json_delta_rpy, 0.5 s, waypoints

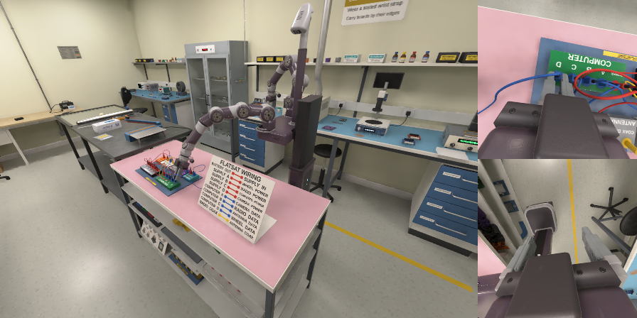R 310 -273 311, 0 0 -100, 0 -100 0, 94. L 391 717 65, 2 56 -83, 100 -4 -1, 14. Base. Camera -634 1268 773, 58 -66 -47, -76 -64 -3

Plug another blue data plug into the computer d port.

{"right": {"position": {"x": -0.7, "y": -0.4, "z": 0.1}}, "left": {"position": {"x": -0.5, "y": -0.7, "z": -14.1}, "rotation": {"roll": 0.0, "pitch": 0.2, "yaw": 0.1}, "grip": 0.00}}
